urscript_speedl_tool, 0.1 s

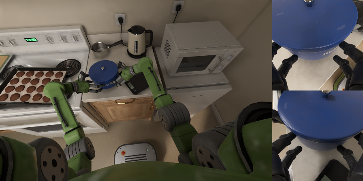R -136 603 465, -75 65 15, 21 1 98, 114, tips 19 -52 147, 18 78 140, -18 52 147, -18 -45 147. L -263 603 418, 47 65 60, 79 -1 -61, 115, tips 18 52 148, 18 -79 140, -18 -53 147, -18 45 148. Camera 697, 0 86 52, 100 0 0

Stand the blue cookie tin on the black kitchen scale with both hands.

speedl(in_tool([0.003, 0.000, -0.002, 0.00, 0.00, 0.00]), a=5) # right
rq_move(55) # right
set_thumb([0.000, 0.000, 0.000]) # right
set_index([0.000, 0.000, 0.000]) # right
set_middle([0.000, 0.000, 0.000]) # right
set_ring([0.000, 0.000, 0.000]) # right
speedl(in_tool([0.000, 0.000, 0.000, 0.00, 0.00, 0.00]), a=5) # left
rq_move(52) # left
set_thumb([0.000, 0.000, 0.000]) # left
set_index([0.000, 0.000, 0.000]) # left
set_middle([0.000, 0.000, 0.000]) # left
set_ring([0.000, 0.000, 0.000]) # left
